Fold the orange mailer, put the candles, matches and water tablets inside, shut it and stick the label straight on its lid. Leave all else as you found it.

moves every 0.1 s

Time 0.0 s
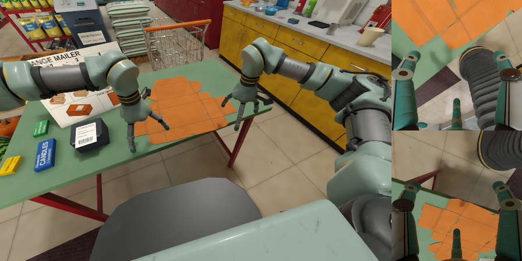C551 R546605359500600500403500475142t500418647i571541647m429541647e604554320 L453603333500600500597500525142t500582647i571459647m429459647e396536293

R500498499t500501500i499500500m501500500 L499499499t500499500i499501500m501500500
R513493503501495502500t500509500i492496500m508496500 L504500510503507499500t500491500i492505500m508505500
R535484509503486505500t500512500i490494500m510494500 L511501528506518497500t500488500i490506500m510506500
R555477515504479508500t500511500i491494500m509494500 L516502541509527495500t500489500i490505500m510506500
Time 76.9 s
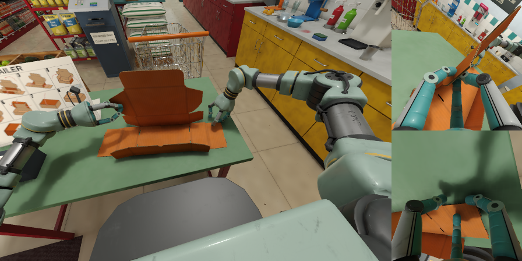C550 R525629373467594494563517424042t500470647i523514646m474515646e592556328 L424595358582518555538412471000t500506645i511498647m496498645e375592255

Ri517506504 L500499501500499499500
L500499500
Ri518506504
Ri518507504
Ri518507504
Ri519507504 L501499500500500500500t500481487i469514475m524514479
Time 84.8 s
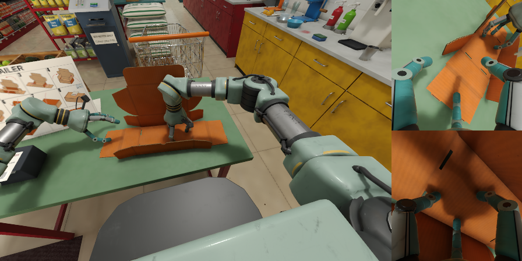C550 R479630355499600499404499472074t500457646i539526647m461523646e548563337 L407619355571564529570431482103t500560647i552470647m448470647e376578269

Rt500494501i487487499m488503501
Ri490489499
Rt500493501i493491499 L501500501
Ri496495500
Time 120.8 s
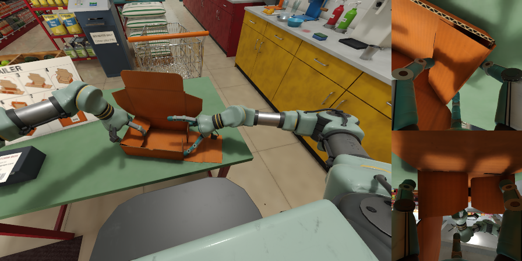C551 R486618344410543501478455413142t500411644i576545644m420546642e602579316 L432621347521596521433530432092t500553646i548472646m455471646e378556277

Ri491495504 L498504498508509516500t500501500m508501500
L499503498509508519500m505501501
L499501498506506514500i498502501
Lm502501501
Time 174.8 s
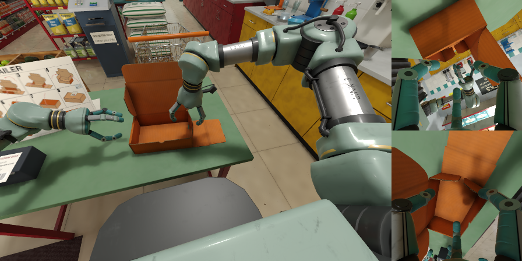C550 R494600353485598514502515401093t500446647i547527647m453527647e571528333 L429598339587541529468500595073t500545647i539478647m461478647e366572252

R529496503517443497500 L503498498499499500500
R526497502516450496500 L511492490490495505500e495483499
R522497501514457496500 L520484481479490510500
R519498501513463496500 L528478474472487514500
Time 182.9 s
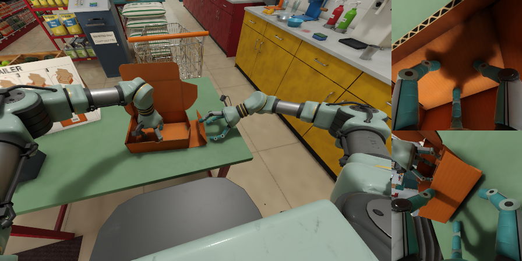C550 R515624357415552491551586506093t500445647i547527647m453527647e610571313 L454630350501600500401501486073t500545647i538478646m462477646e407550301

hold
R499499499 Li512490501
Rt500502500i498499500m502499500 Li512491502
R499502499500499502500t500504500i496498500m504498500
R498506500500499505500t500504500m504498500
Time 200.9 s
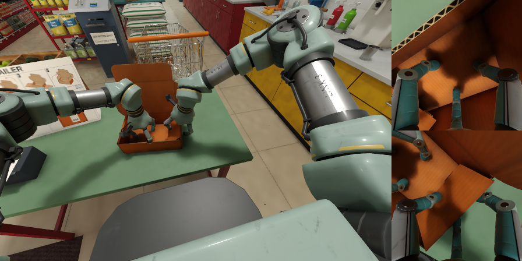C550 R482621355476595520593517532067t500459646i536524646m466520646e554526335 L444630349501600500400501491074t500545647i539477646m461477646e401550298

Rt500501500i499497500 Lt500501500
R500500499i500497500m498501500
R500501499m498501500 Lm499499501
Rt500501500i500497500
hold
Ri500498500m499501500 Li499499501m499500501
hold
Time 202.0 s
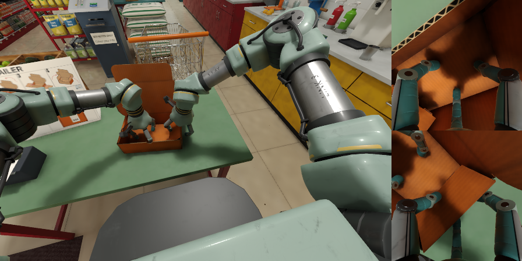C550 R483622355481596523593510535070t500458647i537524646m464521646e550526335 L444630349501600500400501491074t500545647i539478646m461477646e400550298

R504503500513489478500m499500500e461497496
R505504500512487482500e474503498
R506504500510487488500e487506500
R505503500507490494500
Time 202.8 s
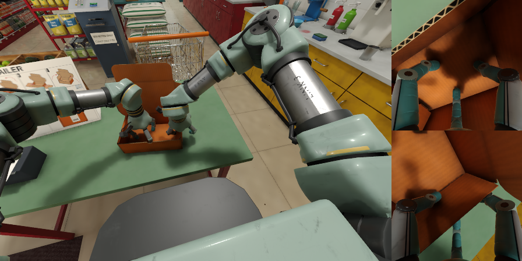C550 R486623356501591541583477551070t500458646i536524646m463521646e540526334 L444630349501600500400501491074t500545647i539477646m461477647e401550298

R507497500505494494500t500499500i502498500m499501500
R508495499508493492500t500497500i504500500m496502500
R507493499509493491500t500497500i505501500m495503500
R506491498510495491500t500499500i505501501 Lm499501501
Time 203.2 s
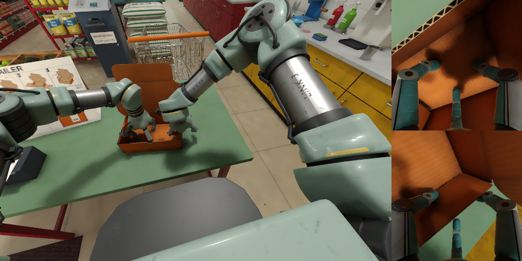C550 R487622357504588547578468554077t500451647i538524646m461522646e536522332 L444630349501600500400501491074t500545647i539477647m461477647e401550298

R506490497509495491500i505500501
R505489498507495492500i504500500 Li500499501
R504488498505493491500i495496499m505497500
R502489499502490490500t500512499i486492498m513493499 Lm498501501
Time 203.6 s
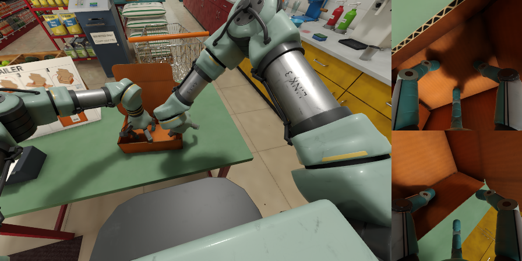C550 R488618356509581558569453555085t500445647i542524647m459524646e530518329 L445630349501600500400501491074t500545647i539477647m461477647e401550298

R502491499498488489500t500521497i477487494m522488495e496493496
R503494500494489491500t500522497i480489494m520489494e509500502
R505497501492491493500t500518498i495496499m505497499e515503505 Lm498502500
R506499501494494496500t500511499i508501503m493504503 Li501501501
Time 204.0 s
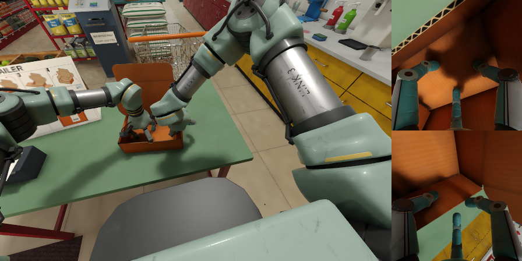C550 R487615356510582556557449564049t500452646i520515642m479512642e531516329 L445630349501600500400501491074t500544646i539476647m461476647e401550298

Rt500507500i513504504m488507504 Lt500502501
Rt500505500i515504504m489506503
Rt500504500i514503503m491505502 Lt500503501i501502501
Rt500503500i513502502m493504501 Lm499503501
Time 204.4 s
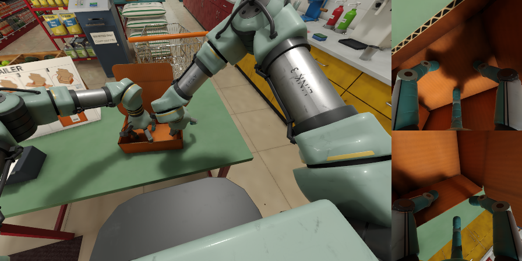C550 R487615356509584554555450568066t500451647i527521645m466520646e532516329 L445630349501600500400501491074t500544647i539476647m461477647e401549298

Rt500502500i512502502m495503500 Li501503501
R505502500499497498500t500502500i509503501m495503500
R504504500499496498500t500501500i506503500m495503500
R504505500499496498500 Lt500503500i501503501
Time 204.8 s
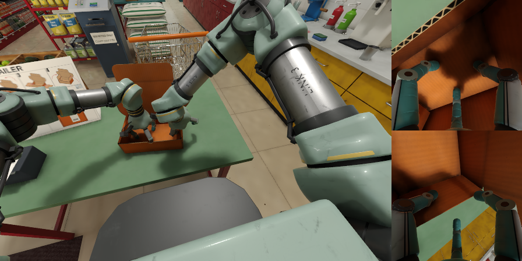C550 R487615356508584554553450569078t500451647i539523647m461523647e532516329 L445630349501600500400501491074t500545647i539476647m461477647e401549298

Rm498501500
hold
R501499500500500500500 L501499500500500500500i501503501
Li502504501m500502500
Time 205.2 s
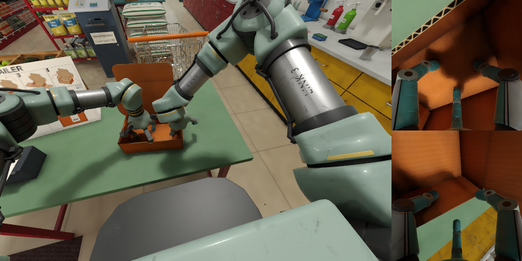C550 R486615357507584554552451570081t500452647i542524647m458524647e532517330 L445630349501600500400501491074t500546647i539477647m461478647e401550298

hold
Rt500499500 Lt500499500
Lt500498500i500501500m500499500
R501500499 L500500498
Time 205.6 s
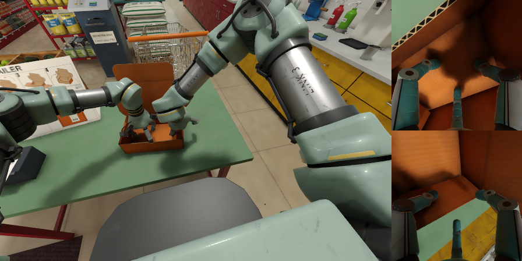C551 R487615356507584554552451570081t500451647i542524647m458524647e532516329 L445630349502600500400502491074t500546647i540479647m461479647e401549297

R502503499500498499500 L499504498i500501500m500498500
R504507499500496498500 L498509498i500501500
R505509499500495498500 L498510498i500501500
R504509499 L498511498i499501500
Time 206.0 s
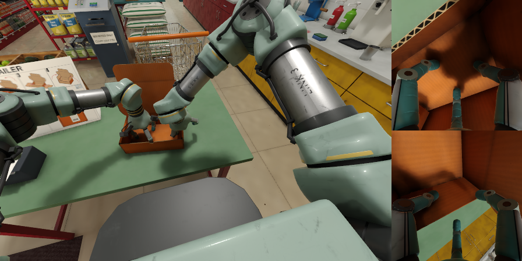C550 R487617356506584554549450572080t500453646i542524647m458524647e532517330 L445630349501600501400501490074t500545646i540478647m461477647e401550298

R503509500499498499500t500498500
R503508501
R504506501t500497500 L499510498
Lm500501500
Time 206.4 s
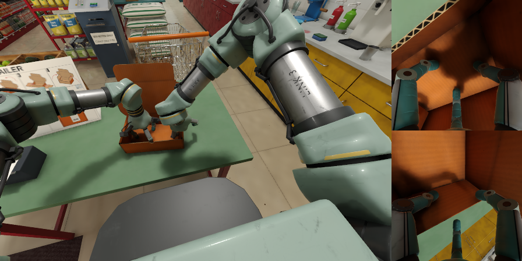C550 R486618357505584554548451573081t500452646i542524647m458524647e533519331 L445630350501600501400501491074t500544646i540477646m461477647e401550298

Li498502501
Rt500498501
hold
Lt500502501
Rt500498501
Li497503501
R503499500504499497500t500498501 Lm501502500
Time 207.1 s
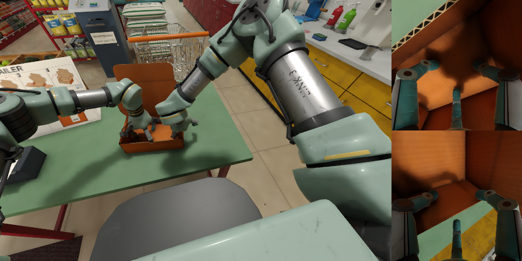C550 R487618357505584554548451573082t500451647i542524647m458524647e533519331 L445630350501600500400501491074t500544646i540477646m461477646e401550298

R503495501509499495500
R503491500510500495500 Lt500502501
R504490499508502498500
R506492498503506501500t500503500
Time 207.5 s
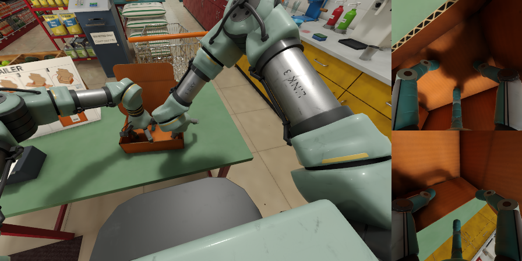C550 R487615356508578562547443567085t500445647i542524647m458524647e528516328 L445630350501600500400501491074t500544646i540477646m461477646e401550298

R508494497500509504500t500506500
R508498497499509504500t500507500 Li496503501m501501501
R507501497498506502500t500508499 Lt500503501
R506502498t500509499
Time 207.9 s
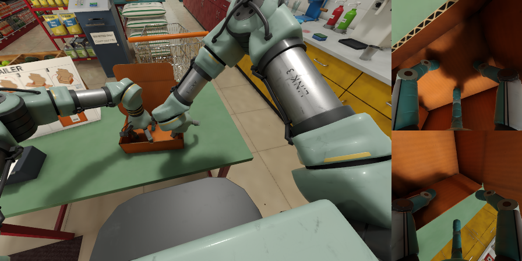C550 R489615355510580560556446563084t500447647i542524647m458524647e529516329 L445630349501600500400501491074t500545647i540477647m461478647e401550298

Rt500509499
Rt500509499
Rt500510499
Rt500510499
Rt500511499
R505500500500501500500 Li495503500
R506501500500502501500t500511499
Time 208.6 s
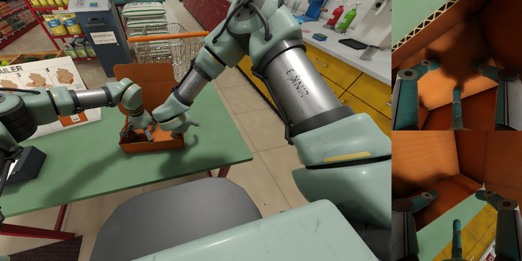C550 R489616355510580559558447562083t500449647i542524647m458524647e530517329 L445630349501600500400501491074t500545647i540477647m461478647e401550298

R506503500t500512499 Lm501501500
R506505500499501500500
R505506501
R506507501t500510499 Lt500504501
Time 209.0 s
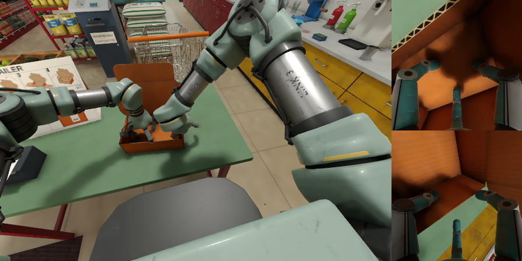C550 R489617355509580559560448562080t500453646i542524647m458524647e531518330 L445630350501600500400501491074t500545647i540477647m461478647e401550298

R506508502500499498500 Li495503500
R507509502
R507510502500499497500t500506500
R507511503500499496500t500504500
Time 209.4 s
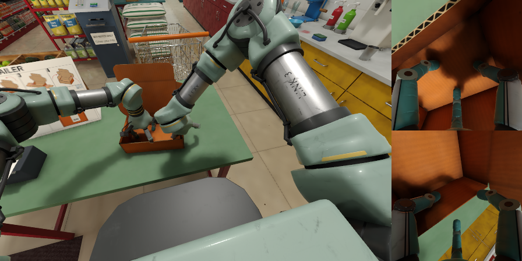C550 R489618355508580559559448562080t500457646i545527646m458524647e530519331 L445630350501600501400501491074t500545647i539477647m461478647e401550299

R507510503i498498501 Lt500504500
Rt500501501i496496501 Li495504500m501500499
Rt500500501i495495501
Rt500499501i494495501
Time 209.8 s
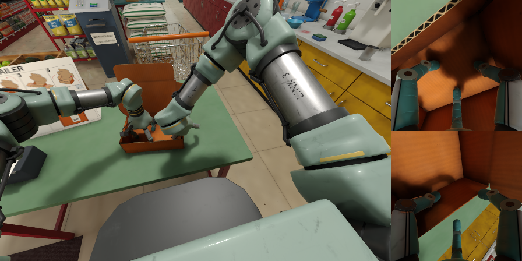C550 R489619355509579560557446562081t500456646i546527646m458524647e529520331 L445630350501600500400501491073t500545646i539477646m462478646e401550299

Rt500498501i493494502
Li495504501m499499501
R507509503t500498500i492493501
R507511503t500498500i491493501 Lt500503502
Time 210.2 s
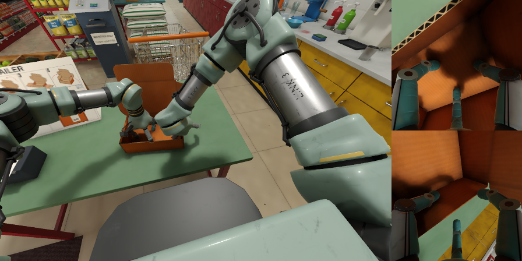C550 R489619356508579561557446562083t500453647i546526646m458524647e529520331 L445630350501600500400501491074t500545646i539477646m462478646e401550299

R507513503t500498500
R507515502497502498500t500498500i490493501
R506516503496503499500i488492501 Lt500503501
R506516503 Li496504500
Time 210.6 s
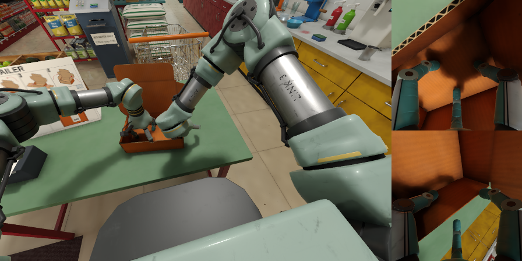C550 R489620356508578563558446560086t500451647i549528645m458524647e528521331 L444630351501600500400501491074t500545647i538477647m461477647e402550300

R505515504495504499500i485490502
R505515503495504499500i483488502 Lt500503500
R504514503495505500500i481487502
R504513503495505500500i478485501
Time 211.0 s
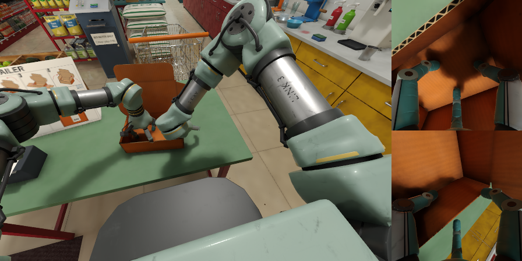C550 R488621356508577563561446558088t500451647i551530646m458524647e528522332 L444630351501600500400501491074t500545647i538477647m461477647e402550300

R503513503494506500500i477483501
R503513503494506500500i475482500 Li497504500
R503513502494505500500i474481499
Rt500501500i473480499
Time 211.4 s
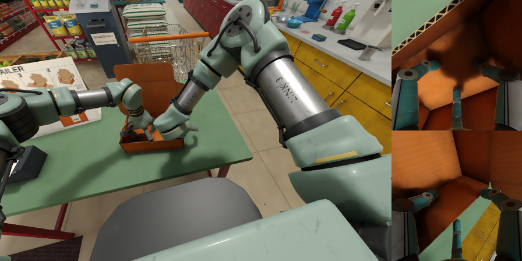C550 R487621356508577564565448555088t500451647i549530646m458524647e527523332 L444630351501600500400501491074t500545646i539477646m461477647e401550300

Ri472479498
Ri471478498
Ri470477497 Lt500502501
R506513502493502498500i470476496 Li497504501
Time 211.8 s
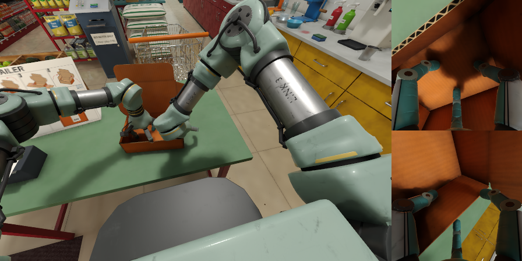C550 R487621356508576564566448554087t500450647i548530647m458524647e527523332 L444630351501600501400501491074t500545647i539477646m461477647e401550299

Rt500502500i469475495 Lm500500499
Ri468475495
Ri467474494
Ri466474494 Li497505500m500500501
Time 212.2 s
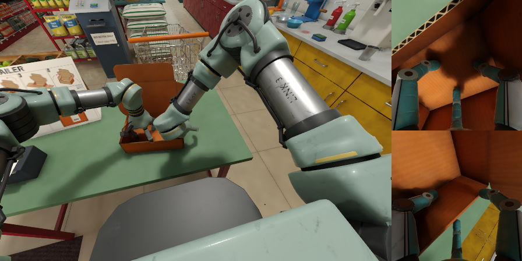C550 R487621356508576564566448554086t500451647i548528647m458524647e527523331 L444630350501600500400501491074t500545647i539477647m461477646e401550299

Ri466474493 Lm500500501
hold
R506513500i465476492
R506513500493501497500t500499500
R507513500493498495500i464476491
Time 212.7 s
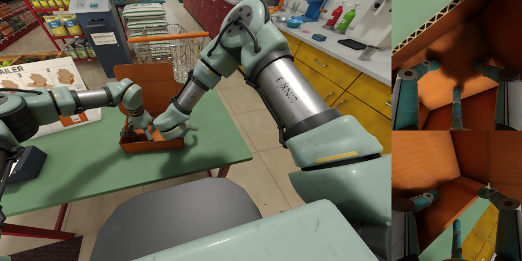C550 R487620356508577564566448554084t500452647i547526647m458524647e527523331 L444630350501600500400501491074t500545647i539477646m461477647e401550299

R508512500492496493500
R509512499492495493500 Lt500502500
R510512499492495493500t500501500i465476491
R510513499493496493500
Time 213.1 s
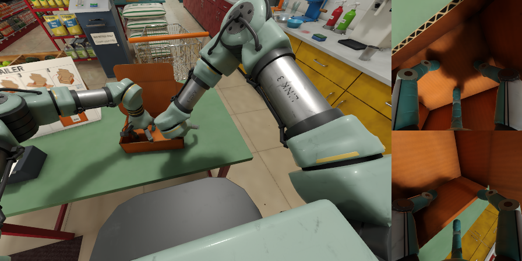C550 R488620357507577564559445559085t500449647i544527646m458524647e528522331 L445630350501600500400501490074t500545646i539477646m461477646e401550299

R511513499493497493500t500503500 Li497505501
R511514498493498494500
R512515498493498494500t500505500i469474491 Lt500502501
Ri470473490
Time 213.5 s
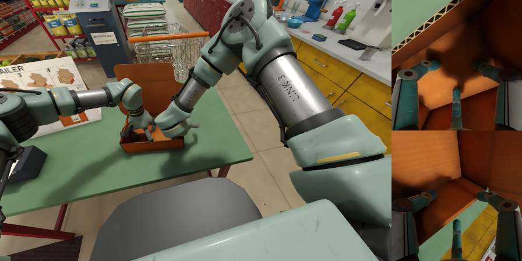C550 R488620357507577563555444562084t500448647i541528646m458524647e528521331 L445630350502600500400502490074t500545646i539477647m461477647e402550299

R513515498494499494500t500506499 Lt500502501
R513515497494499494500 Lm500501500
Rt500507499i472472491
Rt500508500 Lt500502501i498506500
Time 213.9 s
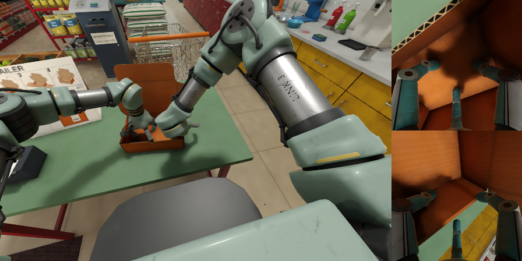C550 R488620357507577564554443562084t500448646i540528646m458524647e528521330 L445630350501600500400501490074t500545646i539477647m461477647e402550299

Rt500509500i473471491
hold
Rt500510500i474470491 Lm499502500
Rt500511499
Ri474469491
R514514497494501495500t500512499i475469491
R514512497494502496500i475468491
R514511497494502496500t500513499
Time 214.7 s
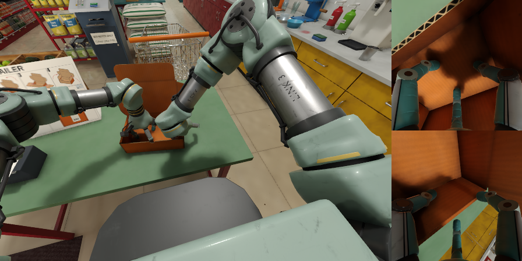C550 R488620357507577564555444562084t500448647i541527646m458524647e528521331 L445630350501600500400501490073t500545647i539478646m461478646e402550299

R513510497494502496500i475468491
R512510497494501496500t500514499
R512509497t500515499i474469491 Lm500500501
Rt500517498 Lt500503501
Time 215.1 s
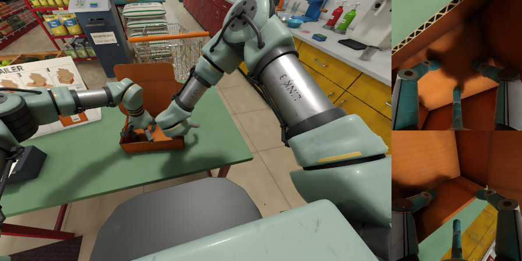C550 R489619357508577563557445560085t500447647i543524646m458524647e529521330 L445630350501600500400501490073t500545647i539478646m461478646e402550299

hold
Rt500518498
Ri486491495
Rt500505500i493502500 Li498503501
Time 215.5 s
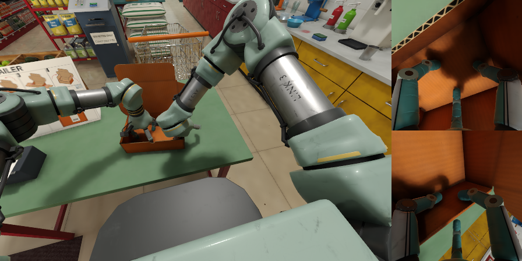C550 R490621356509579560556446563062t500460646i527495640m458524647e529521330 L445630350501600501400501490072t500544647i539480646m461477647e401550298

Rt500503500i498508502 Lt500504501i499502501
Rt500501500i501512504 Lm500501500
R506501501t500499500i505515504 Lt500505501i499501501
Rt500498500i508519505
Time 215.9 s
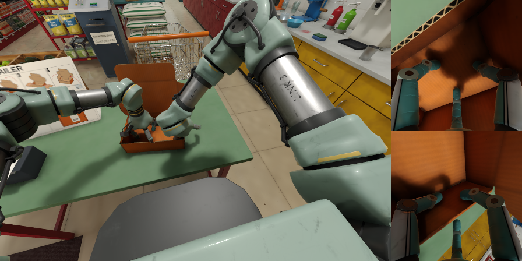C550 R490621355509580560555446564063t500460646i530499643m458524647e529521330 L445630350501600500400501491072t500544647i539479647m461477647e401550298

Rt500496500i509521504
Rt500495501i508521503 Li499500501
Rt500495501i506520502 Lt500506501
Rt500496500i504519501
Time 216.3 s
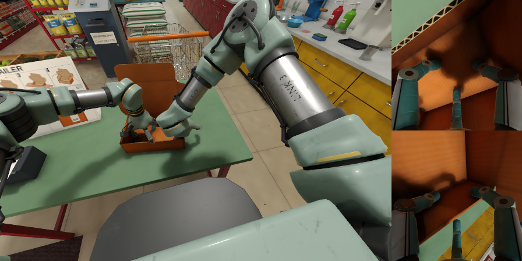C550 R490622355510580559554446564077t500454647i544513646m458524647e529521330 L445630350501600500400501491072t500544647i539479647m461477647e401550298

Rt500497500i501518500 Li499499501
R503498502t500495500i501518500m498501500
R503494500498499498500i500518500 Lt500506500i500499501
R502488499497497496500i498517500
